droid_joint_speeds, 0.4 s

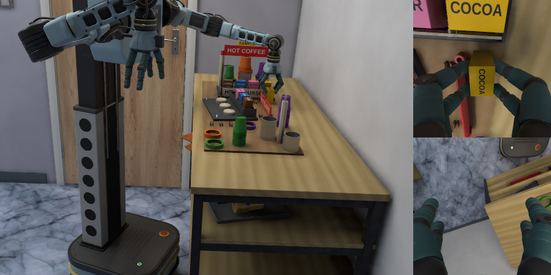R joints -47 80 73 124 99 -115 -63, 319 -411 309, 0 0 -100, 0 100 0, 112, tips 19 -66 131, 19 66 131, -19 66 131, -19 -66 131. L joints 52 63 -57 68 -104 83 25, 497 491 74, 0 0 -100, 91 41 0, 27, tips 19 21 131, 19 -22 131, -19 -22 131, -19 22 131. Torso joints 777. Base. Camera 857 -1428 619, -30 87 -39, 94 35 6

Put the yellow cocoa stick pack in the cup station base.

[0.00, 0.00, 0.00, 0.00, 0.00, 0.00, 0.00, 0.00, 0.000, 0.000, 0.000, 0.000, 0.000, 0.000, 0.000, 0.000, 0.000, 0.000, 0.000, 0.000, 0.10, 0.12, 0.05, 0.20, 0.04, 0.19, -0.12, 0.89, 0.000, 0.000, 0.000, 0.000, 0.000, 0.000, 0.000, 0.000, 0.000, 0.000, 0.000, 0.000, 0.000, 0.000, 0.000, 0.000]
